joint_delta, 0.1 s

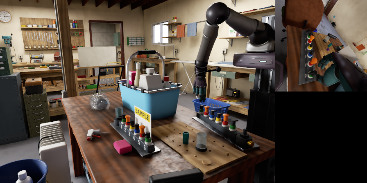R joints 2 75 -45 121 -71 -81 10, 342 -130 132, 0 0 -100, 71 70 0, 23, tips 15 28 124, 24 66 125, 7 66 125, -10 40 66, -22 39 60. Torso joints 845. Base. Camera 1165 652 435, -44 -87 -22, -89 45 -3

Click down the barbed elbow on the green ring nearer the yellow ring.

R500500500500500500500506t538524491i503537497m500529503r499504519l501500507 B500500500
